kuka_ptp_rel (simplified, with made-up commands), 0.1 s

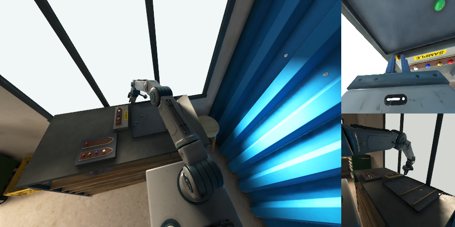R joints -9 73 20 46 2 49 -61, 757 292 61, 12 39 -91, -96 28 0, 15. Torso joints 543. Base. Camera -2 132 770, 62 -15 -77, -24 -97 0

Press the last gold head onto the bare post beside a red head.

PTP_REL {A1 -0.91, A2 -2.51, A3 -0.06, A4 4.52, A5 0.10, A6 -2.51, A7 1.56}
GRIP(0.4)
